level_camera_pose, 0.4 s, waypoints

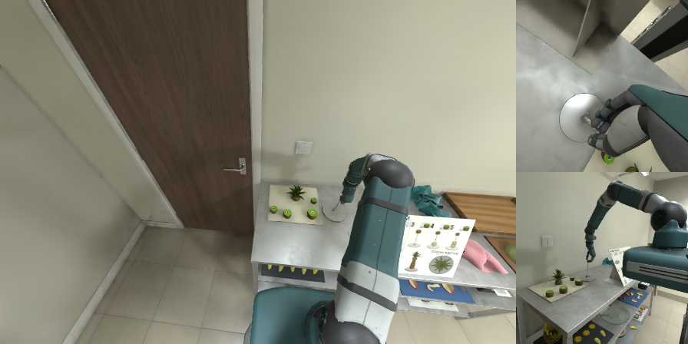R 466 748 579, 15 79 59, -19 61 -77, 9, tips 15 33 124, 24 56 124, 6 58 124. Base. Camera 918, 0 70 71, 100 0 0
R616687395515579559481561423009t500500500i500500500m500500500 B500500500

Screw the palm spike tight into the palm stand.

R616687395515579559481561423021t501495500i500509501m500506501 B500500501
